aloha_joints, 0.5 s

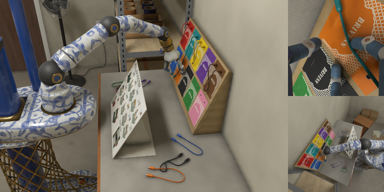R joints -32 60 -7 56 -6 45 33, 695 294 124, 37 0 -93, 93 0 37, 52, tips 0 -34 147, 30 17 147, -29 17 147. Torso joints 585. Base. Camera 329 -1131 963, 10 81 -57, 99 -12 -1
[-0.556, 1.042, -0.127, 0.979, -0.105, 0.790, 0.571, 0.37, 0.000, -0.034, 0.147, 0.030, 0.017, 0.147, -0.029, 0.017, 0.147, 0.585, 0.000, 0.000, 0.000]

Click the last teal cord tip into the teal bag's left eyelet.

[-0.565, 1.059, -0.132, 1.013, -0.107, 0.741, 0.586, 0.12, 0.000, -0.015, 0.147, 0.016, 0.009, 0.147, -0.013, 0.008, 0.146, 0.585, 0.000, 0.000, 0.000]
